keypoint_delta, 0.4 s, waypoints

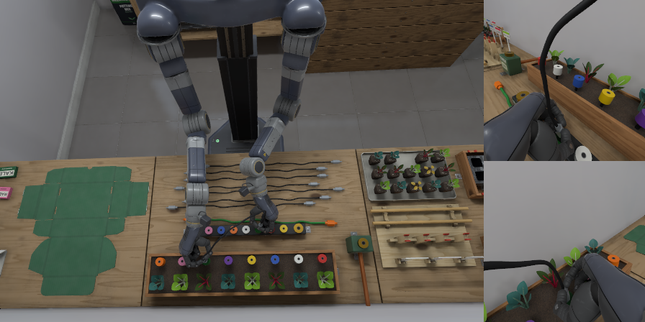R -178 1016 48, 44 69 -57, -78 -1 -62, 0, tips 20 35 106, 19 54 106, 7 45 63, -10 43 56, -22 42 51. L 3 1086 162, -36 71 -60, -86 0 51, 0, tips 19 -35 106, 19 -55 107, 6 -45 64, -10 -42 57, -22 -41 52. Base. Camera 1143, -5 93 37, 100 5 0

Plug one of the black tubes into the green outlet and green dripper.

R502514499502503506495504500t497505499i500497500m500500501r500500500l500500500 L496520496496501503504501498t498500500i500501500m500501505r500501504l501501503 B500500500
